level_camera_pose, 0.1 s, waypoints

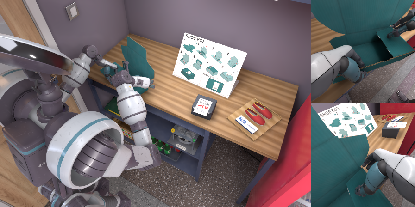R -140 1009 1025, -10 73 68, 96 25 -13, 82, tips 22 5 153, 30 108 155, 6 107 154. L -356 1063 1094, 4 84 -55, -76 -33 -56, 0, tips 23 -48 152, 29 -65 152, 6 -69 152. Base. Camera 1953, -4 77 64, 100 6 0
R465752506490573568596525487082t500500500i500500500m500500500 L411766523504584445424467444000t500500500i500500500m500500500 B500500500

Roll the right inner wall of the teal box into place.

R463753505494580559596521482080t496502500 L411768523504584445424467444000t501478491i500510496m500503499
